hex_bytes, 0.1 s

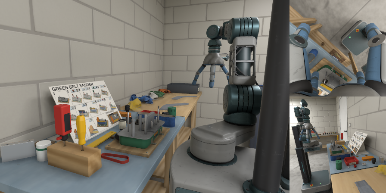R 362 94 1013, 0 100 0, -36 0 -93, 160, tips 0 -93 158, 93 0 158, 0 93 158, -93 0 158. Base. Camera 370, 0 17 99, 100 -1 0

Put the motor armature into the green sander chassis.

7457D98168007FE87D09180084D8007B38008008007B380084D800800800800800
